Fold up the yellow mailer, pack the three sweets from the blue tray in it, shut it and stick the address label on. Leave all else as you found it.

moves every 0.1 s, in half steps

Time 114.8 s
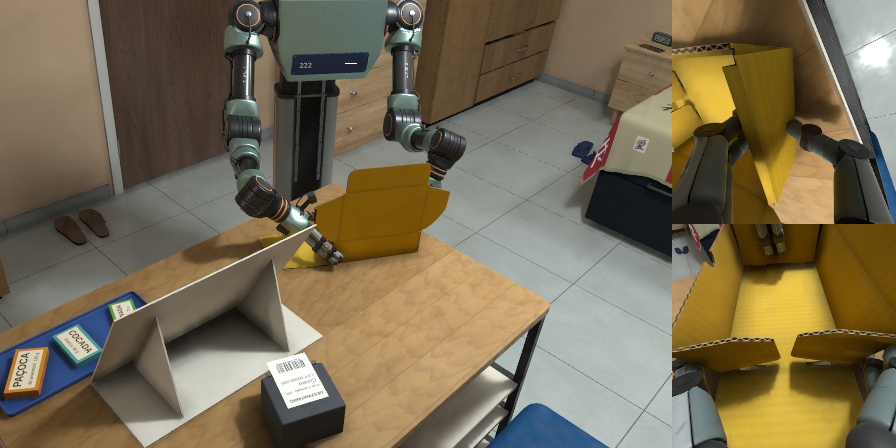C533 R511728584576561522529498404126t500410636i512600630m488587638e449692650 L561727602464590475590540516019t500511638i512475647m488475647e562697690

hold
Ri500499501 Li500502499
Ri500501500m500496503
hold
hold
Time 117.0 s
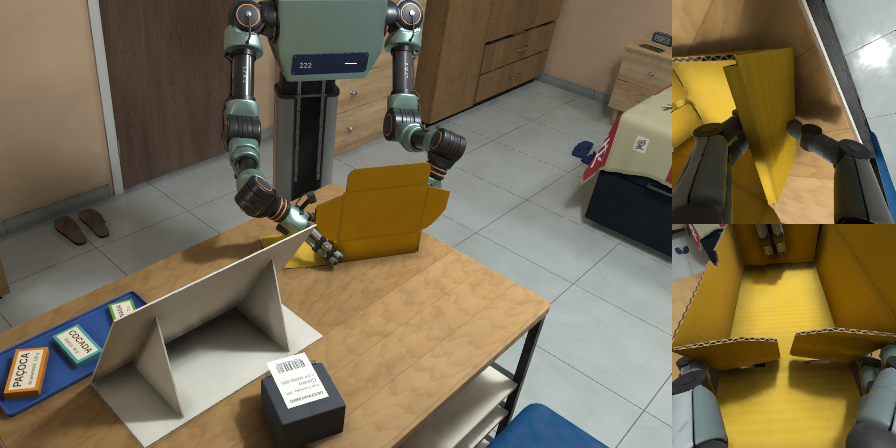C533 R510728584576561522529498404126t500413638i512598632m488585640e449692650 L561727602465590475590540516019t500511638i512475647m488475647e562697690

Rt500507504i500499501m500491504
hold
Rt500505503i500498502
hold
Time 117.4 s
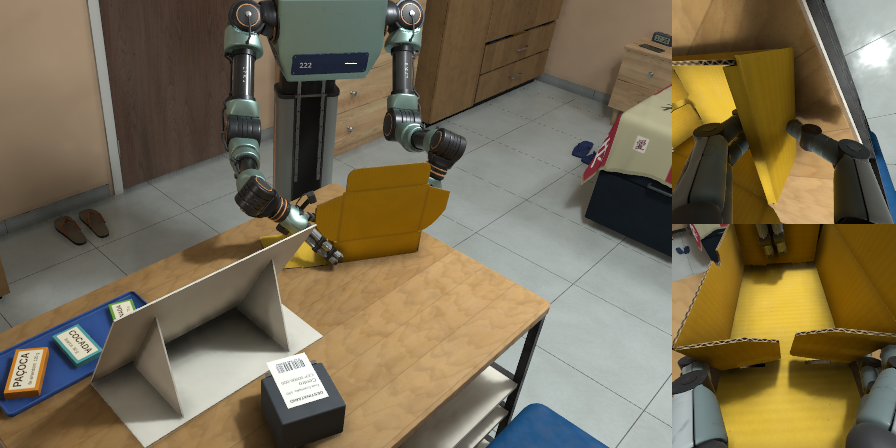C533 R510728584576561522529499404126t500414639i512598632m488585640e449692649 L561727602465590475590540516019t500511638i512475647m488475647e562697690

hold
Rt500503501i500499501m500496502
Rt500501500i500500499m500501500
Rt500498499i500502499m500502499
Rt500497498i500503498m500503498
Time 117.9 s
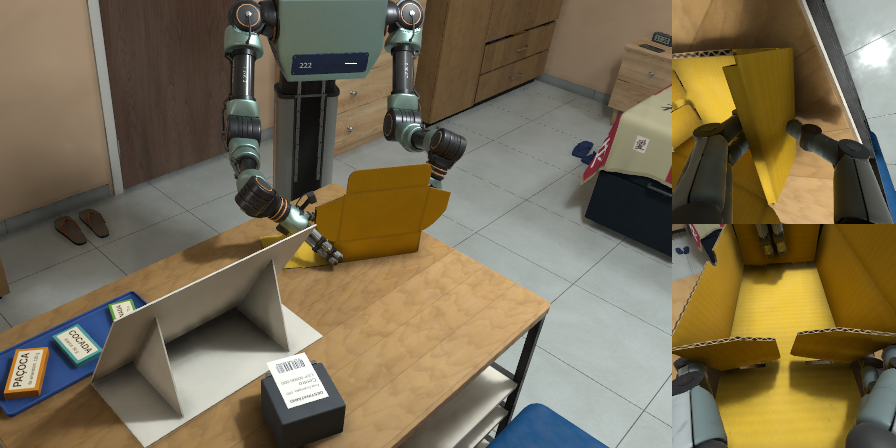C533 R510728584576561522529499404126t500412637i512600630m488588639e449692650 L561727602465590475590540516019t500511638i512474647m488475647e562697690

Rt500497498m500503497
Rt500491492m500512492
Rt500487489i500501500m500515490
Rt500487488m500511493
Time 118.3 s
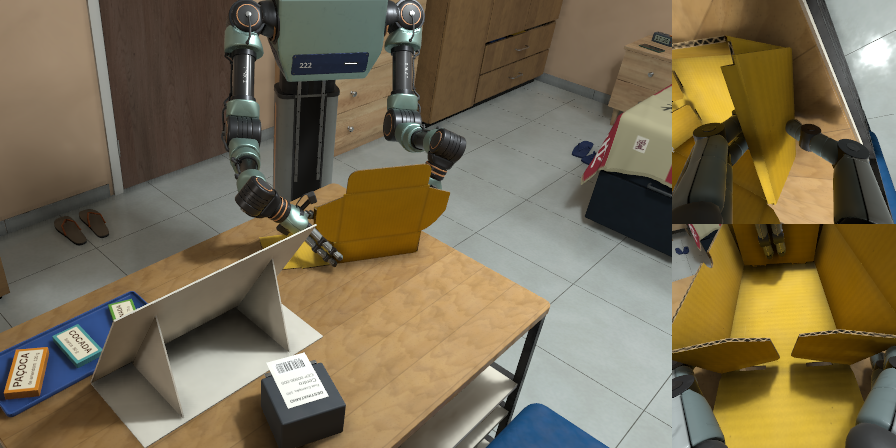C533 R511728584576561522529499404126t500401628i512604628m488600631e449692650 L561727601464590475590540516018t500510638i512474647m488475647e562697690

Rt500494495m500504497
Rt500500499i500497502
Rt500501500
Rt500501501i500496502
R499494503 Lt500498499
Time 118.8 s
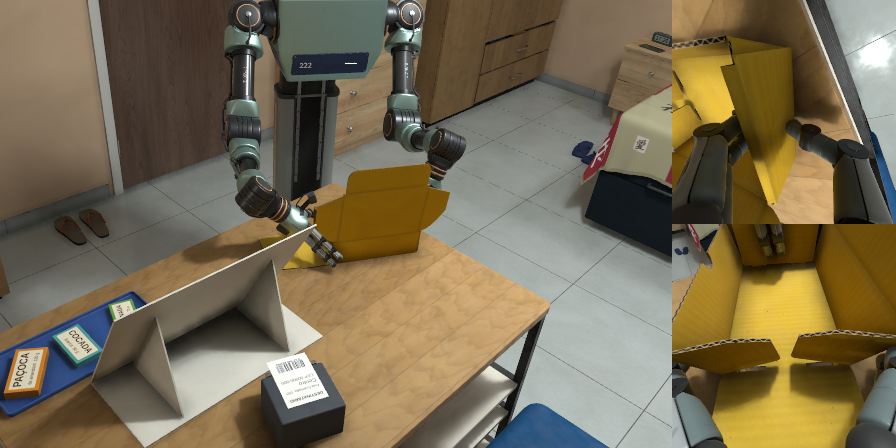C533 R511728584576561522528499404126t500399626i512602629m488601629e449692650 L561727601464590475590540516018t500510638i512474647m488475647e562697690

R496488500
R495484498498498501500
R494482497497496499500i500503498 Li500503499
R493486499
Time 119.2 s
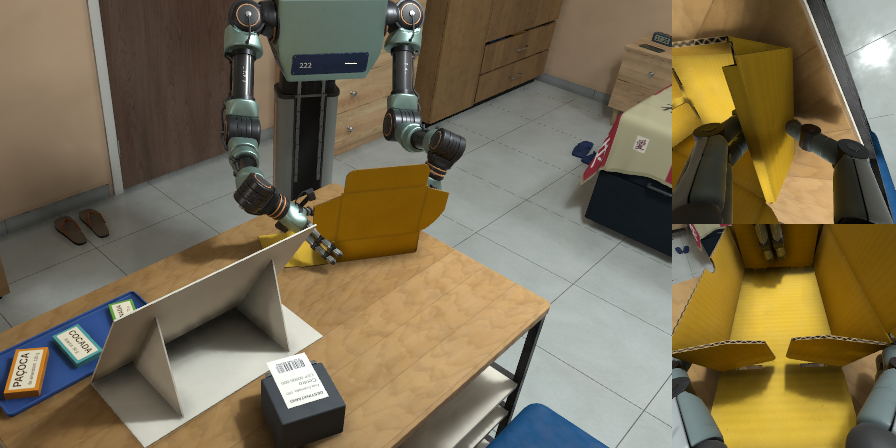C533 R510726583576561522530498405126t500399627i512599631m488602629e449691649 L561727601464590475590540516018t500510638i512474647m488475647e562697690

hold
Ri500502499 Lt500499499
Ri500501499
Ri500501499
Rt500503503i500496502m500497502
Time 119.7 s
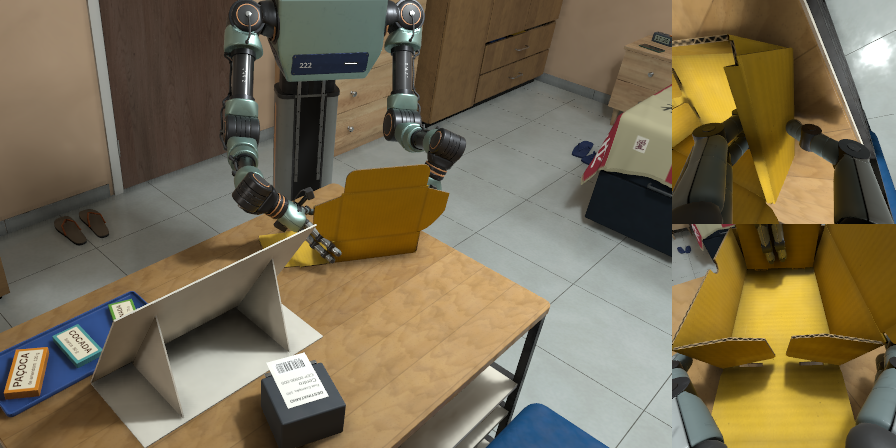C533 R509725583576561522530498405126t500399627i512602629m488601629e448691649 L561727601464590475590540516018t500511638i512475647m488475647e562697690

Rt500512510i500487508m500488507
Rt500512510i500487508m500488507
Rt500513510i500487508m500489507
Rt500500499i500501499m500490507
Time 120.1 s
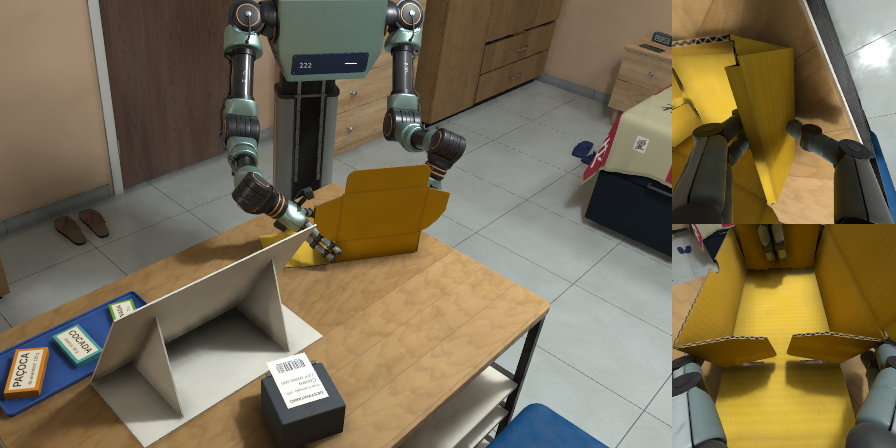C533 R509725583576561523530498405126t500408635i512591636m488589637e448691649 L561727601465590475590540516019t500511638i512475647m488475647e562697690

Ri500503498m500487508
Rt500503502i500499501m500493504
Rt500509506i500492505m500499500 Li500503500
Rt500516510i500488507m500496501
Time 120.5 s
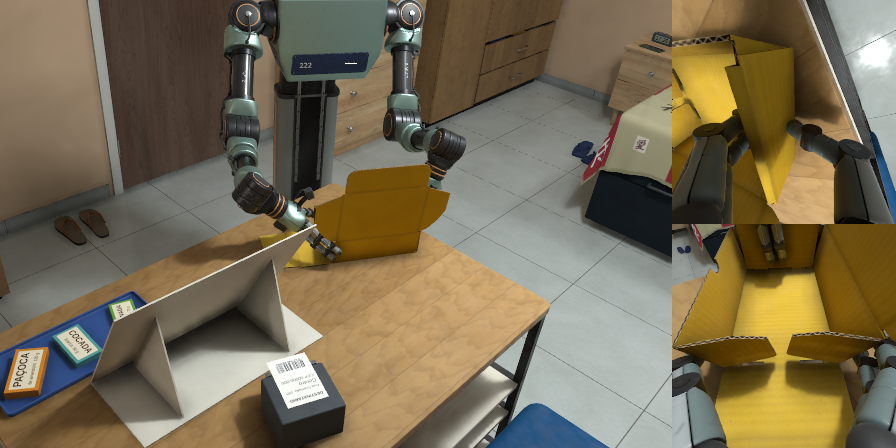C533 R509725583576561522530498405126t500409635i512591636m488583641e448691649 L561727601464590475590540516019t500511638i512475647m488475647e562697690

Rt500520510i500487507m500491503
Rt500517509m500490504
Rt500514507m500490504
Rm500489504 Lt500497499i500502500
